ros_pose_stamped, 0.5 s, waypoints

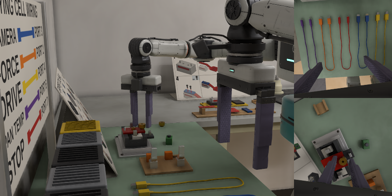R 533 -283 82, 0 0 -100, -89 46 0, 38. L 373 240 181, 0 0 -100, 17 -99 0, 128. Base. Camera 596 852 420, -7 -97 -21, -100 8 -2
right_pose: {position: {x: 0.5327, y: -0.2826, z: 0.0823}, orientation: {x: 0.519, y: -0.855, z: -0.001, w: 0.000}}
right_gripper: {position: 0.0379}
left_pose: {position: {x: 0.3733, y: 0.2402, z: 0.1809}, orientation: {x: 0.996, y: 0.085, z: 0.001, w: 0.001}}
left_gripper: {position: 0.1280}
base: {forward: 0.0000, left: 0.0000, turn_left: 0.000}

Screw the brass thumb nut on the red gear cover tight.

right_pose: {position: {x: 0.5328, y: -0.2825, z: 0.0823}, orientation: {x: 0.652, y: -0.758, z: -0.001, w: 0.000}}
right_gripper: {position: 0.0336}
left_pose: {position: {x: 0.3732, y: 0.2401, z: 0.1808}, orientation: {x: 0.996, y: 0.085, z: 0.001, w: 0.001}}
